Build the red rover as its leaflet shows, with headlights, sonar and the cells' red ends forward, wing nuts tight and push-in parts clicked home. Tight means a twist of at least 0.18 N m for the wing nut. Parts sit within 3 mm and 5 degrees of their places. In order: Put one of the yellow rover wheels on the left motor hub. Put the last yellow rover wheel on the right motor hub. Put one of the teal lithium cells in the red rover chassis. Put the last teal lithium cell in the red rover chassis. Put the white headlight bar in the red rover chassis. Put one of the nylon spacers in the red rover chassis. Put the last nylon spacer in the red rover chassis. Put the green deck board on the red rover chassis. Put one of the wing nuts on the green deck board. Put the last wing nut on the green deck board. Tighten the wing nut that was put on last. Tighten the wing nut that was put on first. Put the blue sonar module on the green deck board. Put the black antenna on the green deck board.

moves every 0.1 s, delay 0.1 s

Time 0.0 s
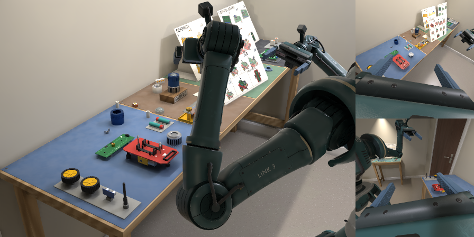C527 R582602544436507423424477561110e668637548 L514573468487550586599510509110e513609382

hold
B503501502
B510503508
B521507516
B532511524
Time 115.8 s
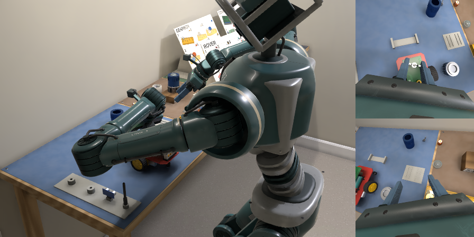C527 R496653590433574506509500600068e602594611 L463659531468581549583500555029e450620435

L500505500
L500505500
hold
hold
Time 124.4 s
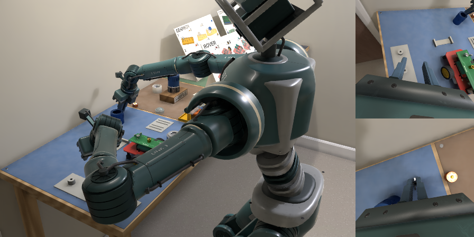C527 R433683617466591525559500581012e519613579 L435653486462574556582499557042e471605382

R506465487500496500500 L512503507507481474500
R511465476499494499500 L514504508507479472500
R516465467499492499500e524460524 L515504510507477471500
R520466459499491499500 L517505511506474468500
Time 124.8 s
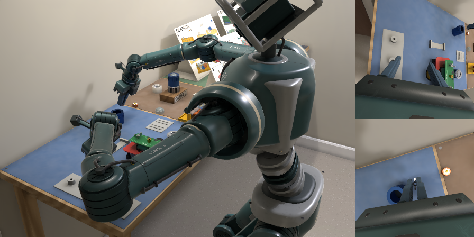C527 R436669610465591523554500584012e526601589 L440654489476580556556465575075e468607384

R523469451499491499500 L520506513504472465500e489503514
R524472446499490499500 L521506514502471464500
R525476445499490499500 L521506514500470464500
R525479444499490499500 L521506513498470464500
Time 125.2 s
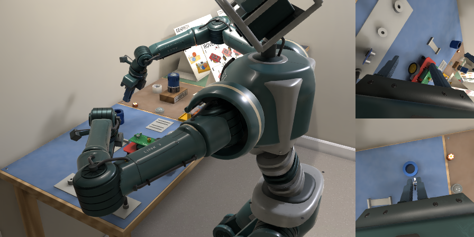C527 R446656590462591518542500591012e536586597 L448656495494584555500445584080e464608389

R526481443499490499500 L521507514496470465500
R526483443500490499500 L522509514493470466500
R526486442500490499500 L521510514491470467500
R526489441500490499500e499483493 L520511514490471469500
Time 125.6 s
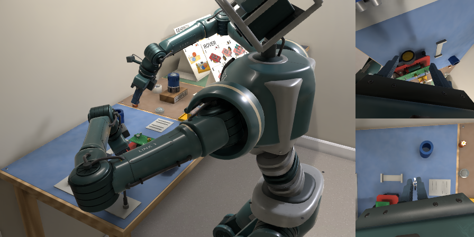C527 R458649568461591512529500596012e541578598 L457660501514585551441466573080e460612396

R526492441499489500500e496484491 L518512513491476474500
R526494440499489500500 L514513511493483481500
R526498440499490500500 L509511508495490489500
R527503441500490500500
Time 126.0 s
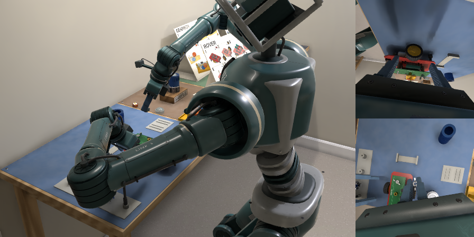C527 R469645544459591506514500599012e540571594 L463665506527583548415498552080e457616404

R526509444500489500500e480494481 L501502501500499499500
R523517450500490501500
R518523460500492501500
R511527475
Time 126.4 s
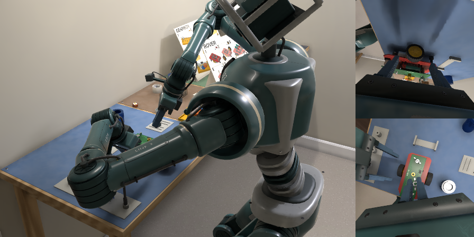C527 R480650522458591500500500600012e532569586 L464666506528583548414500551080e456617405

R505522489
R502512497
hold
hold
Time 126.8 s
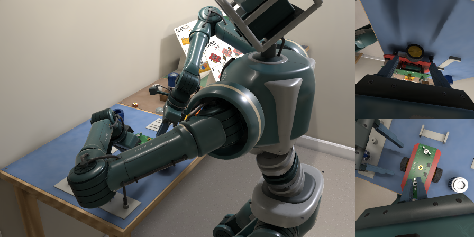C527 R483657518458591499498500600012e526574583 L464666507528583548414500551080e456617405

hold
hold
hold
R499500500
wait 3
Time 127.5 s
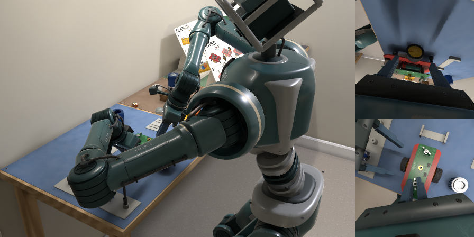C527 R482657518458591499498500600012e526574583 L464666507528583548414500551080e456617405

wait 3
L503508502499500500486
L505517504
L506523507499500500500e498506509
L506523507
L505519507499500500500
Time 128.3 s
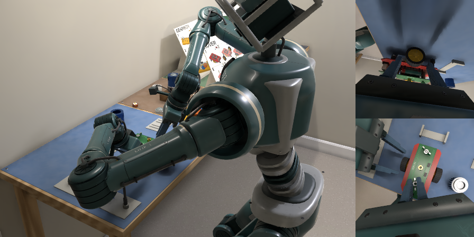C527 R482657518458591499498500600012e525574583 L465671508528583547414501551066e456619407

R500500501 L504516505
L502509504
hold
hold
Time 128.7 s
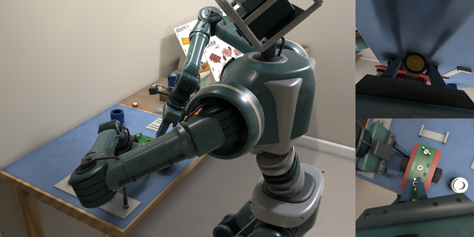C527 R482657518458591499498500600012e526574583 L467678511529584547414501551066e455622410

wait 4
R500501499
R500503499
R500504499
R500505499
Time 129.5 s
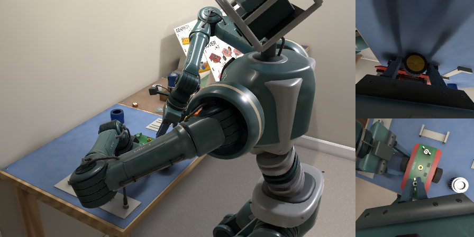C527 R482658518458591499498500600011e525575583 L467678511528584547414501551066e455622410

R500505499
R500505499500499499500
R500505499
R500505499
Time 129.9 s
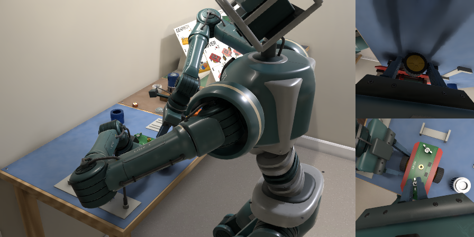C527 R482659517458591499498500600012e524576582 L467678511528584547414501551066e455622410

R500505499
R501506500
R500505499
R500505499
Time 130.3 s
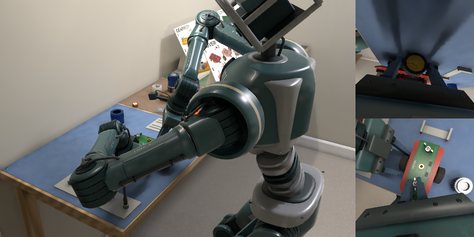C527 R482662517459591499497500600012e524578582 L467678511528584547414501551066e455622410

hold
hold
R500500500
hold
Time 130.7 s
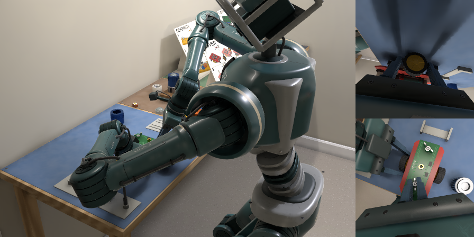C527 R482662517458591499498500600012e524578582 L467678511528584547414501551066e455622410

R500500499500500500500
hold
hold
hold
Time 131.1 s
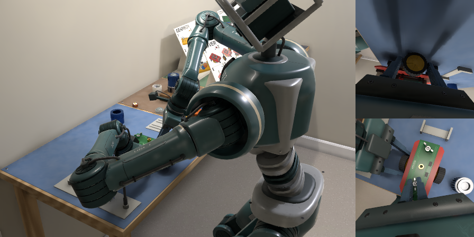C527 R482662517458591499498500600012e524578582 L467678511528584547414501551066e455622410

R500500500500500500520
hold
R500500500
hold
hold
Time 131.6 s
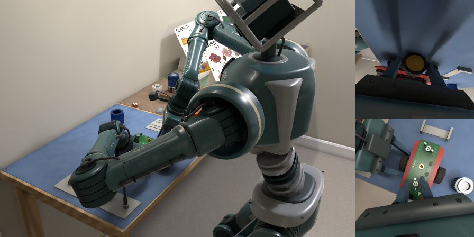C527 R482662517458591499498500600032e524578582 L467678511528584547414501551066e455622410

hold
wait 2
R503488500501497499500
R506477500504491498500
R505479500509479497500
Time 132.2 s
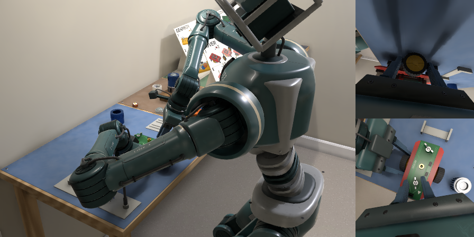C527 R483659517459591499495499600032e524577582 L467678511529584547414501551066e455622410

R502488500514467495500
R500494500516461494500
R500496500516459493500e500487492
R500497500515458493500
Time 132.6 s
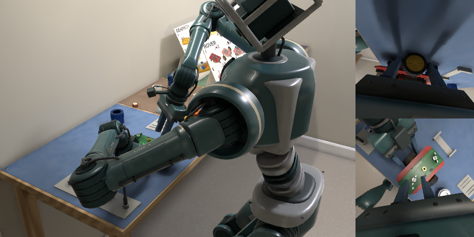C527 R484654517465594499450483585032e527570581 L467678511528584547414501551066e455622410

R500497500514457493500
R500498500513457494500
R500499500512457494500
R500500500511457493500
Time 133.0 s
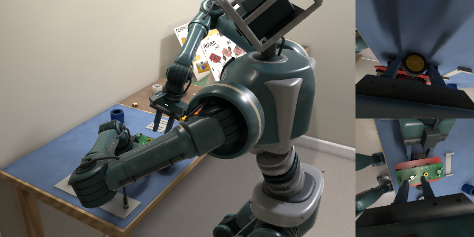C527 R484652517474597499410476536032e526567579 L467678511528584547414501551066e455622410

R499500500511457493500
R499500500509457494500
R499500500508456494500
R500501501507456493500e496506499
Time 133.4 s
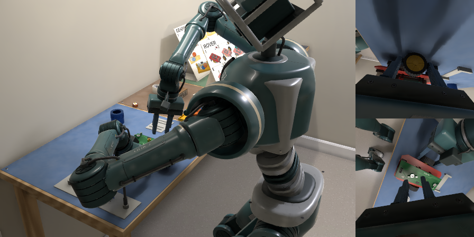C527 R484652517483599499405484473032e525569579 L467678511528584547414501551066e455622410

R500502500506456493500
R500503500505456494500
R500504500504456494500
R500504500503458494500
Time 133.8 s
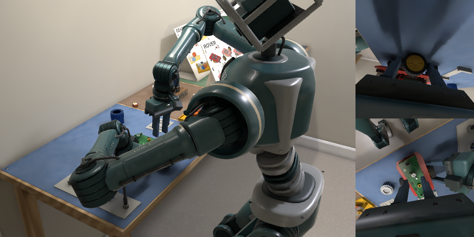C527 R484653517492600499438495421032e523573579 L467678511528584547414501551066e455621410

R500505500503462494500
R500507500502470496500
R499508500500479497500
R499506501500489499500
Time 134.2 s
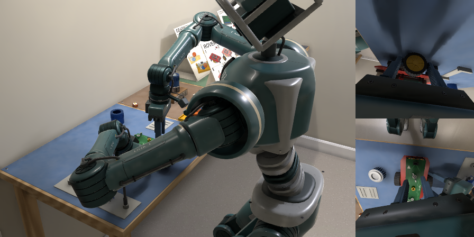C527 R484656517499600500483500401032e521578579 L467678511528584547414501551066e455621410

R500502500500496500500
hold
hold
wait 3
R501507500500501499503
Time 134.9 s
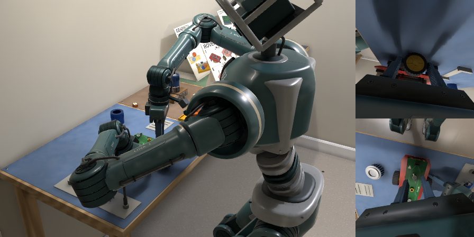C527 R484657517500600500490500401032e521579579 L467678511528584547414501551066e455621410

R502514500
R502516500e497505497
R501513500
R500508500
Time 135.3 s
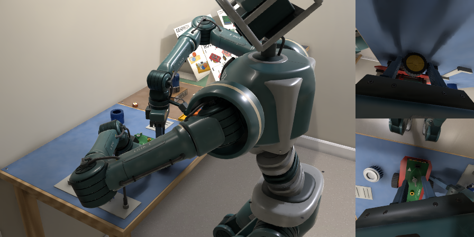C527 R484661517501600500489500401035e520581578 L467678511528584547414501551066e455622410

hold
hold
hold
R500500500500500500466
hold
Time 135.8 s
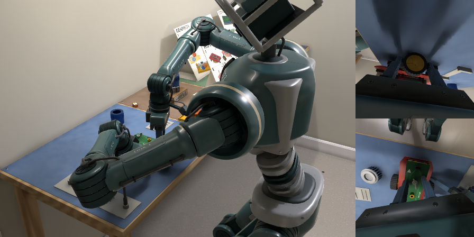C527 R484663517501600500489500401035e519582578 L467678511528584547414501551066e455622410

hold
hold
hold
hold
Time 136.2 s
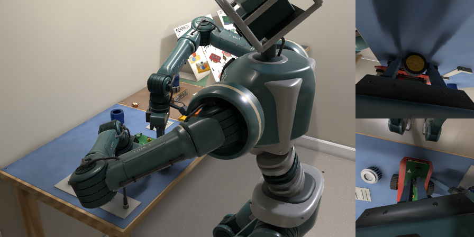C527 R484663517501600500489500401012e519582578 L467678511528584547414501551066e455622410

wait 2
R500500500500524500500
R500500500500549500500
R500500500500560500500e499491495
R500500500500561501500
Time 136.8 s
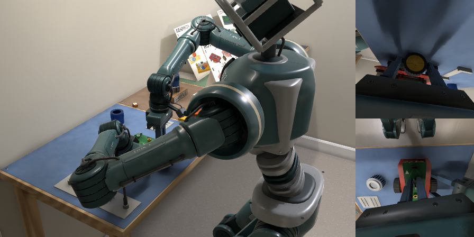C527 R484663517501600500457501410011e519581578 L467678511528584547414501551066e455622410

R500500500500561501500
R500501500500561501500
R500501500500561500500e500490495
R500500500499561500500
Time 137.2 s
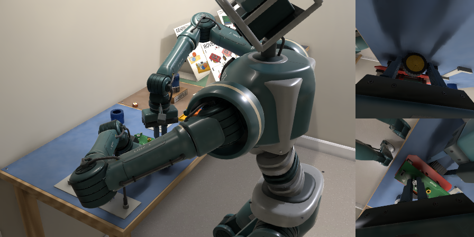C527 R484663517501600500403501475011e519578576 L467678511528584547414501551066e455622410

R501500500500561501500
R501500500500561501500e501488494
R501500500500561501500
R501500500500561500500e501485491
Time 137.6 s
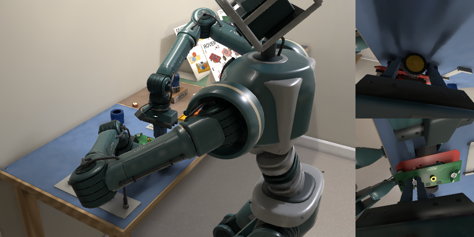C527 R484663517501600500419501558011e519573573 L467678511529584547414501551066e455622410

R501500500500561500500
R500500500500561501500
R500500500500561501500
R500500500500560501500
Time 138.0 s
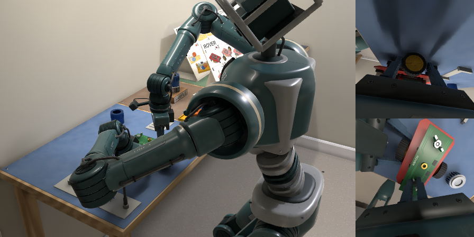C527 R484663517501600500493500600011e520568569 L467678511529584547414501551066e455622410

R500500500500561500500e501483484
R500500500500561500500
R500500500500561501500
R500500500500561501500
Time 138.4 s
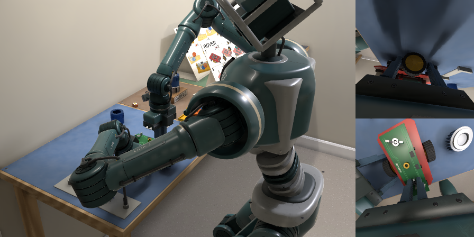C527 R484663517501600500572499570011e520561563 L467678511528584547414501551066e455622410

R500500499500561501500
R500500499500557501500
R499500500500536501500
R499500500500515500500
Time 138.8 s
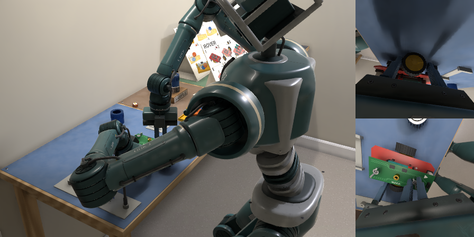C527 R485663517501600501600500492011e521555555 L467678511528584547414501551066e455622410

hold
hold
hold
R500500500500499501526
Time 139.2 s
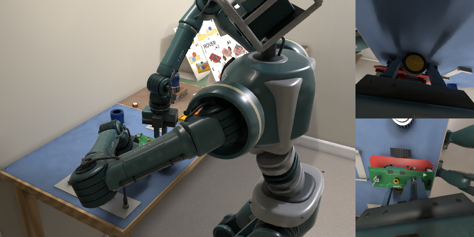C527 R484663517501600501598499478011e522554553 L467678511528584547414501551066e455622410

hold
hold
hold
hold
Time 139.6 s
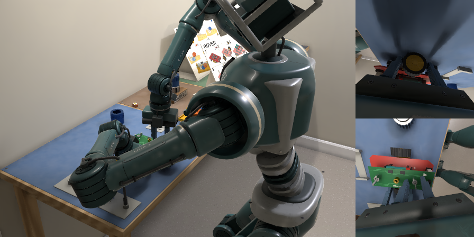C527 R484663517500600500598500479035e522554553 L467678511528584547414501551066e455622410

hold
R500500500500496499500
R500500500500475499500
R499499500500453499500
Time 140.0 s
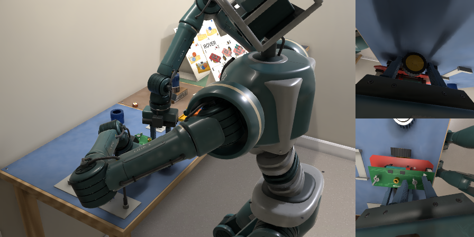C527 R485663517500600501598500481037e522554554 L467678511528584547414501551066e455622410

R500499500500440500500
R500500500500437500500
R501500500500437500500
R500500500500437499500
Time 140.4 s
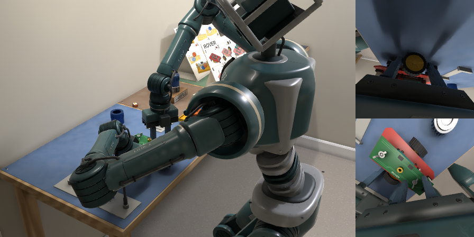C527 R484663517500600500584500554037e521560562 L467678511528584547414501551066e455622410

R500500500501438499500
R499500500501438500500
R500500500500438500500
R500500500500437499500e500513511
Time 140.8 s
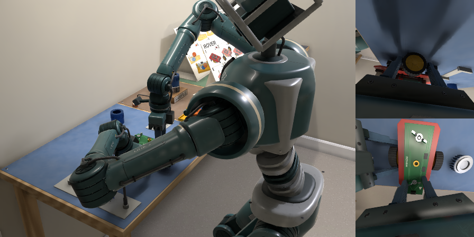C527 R484663517500600500510500600037e520567569 L467678511528584547414501551066e455622410

R500500500500437499500
R500500500500437500500
R500500500500438500500
R501500500500442499500e500509506
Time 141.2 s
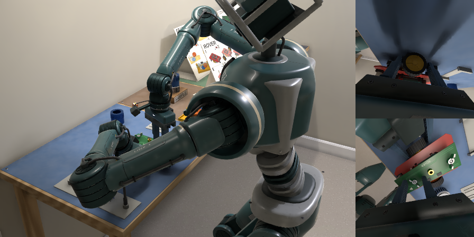C527 R484663517501600500428501569037e520573573 L467678511528584547414501551066e455622410

R500500500500462499500
R500500500500485500500
hold
R500500500
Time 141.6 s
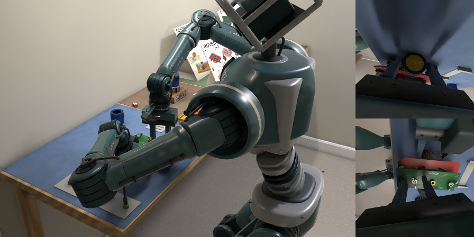C527 R484663517501600500402501521037e519575575 L467678511528584547414501551066e455622410

hold
hold
hold
R500500499
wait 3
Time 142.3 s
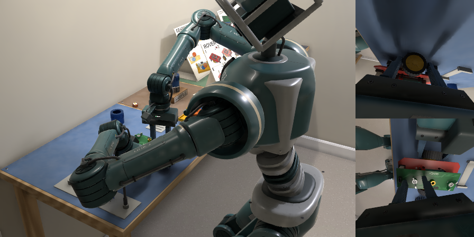C527 R484663517501600500402501521037e519575575 L467678511528584547414501551066e455622410

R500500500500500500463
hold
hold
hold
hold
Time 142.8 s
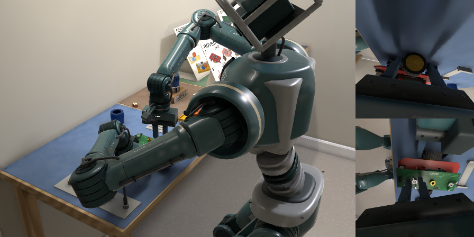C527 R484663517501600500402501521014e519575575 L467678511528584547414501551066e455622410

hold
R500500500500513500500
R500500500500537500500
R500500500500555500500
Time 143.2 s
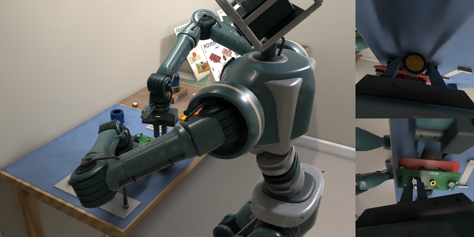C527 R484663517501600500404501527011e519575575 L467678511528584547414501551066e455622410

R500500500500562501500e501487493
R500500500500562501500
R500500500500563501500e501484489
R500500500500563501500
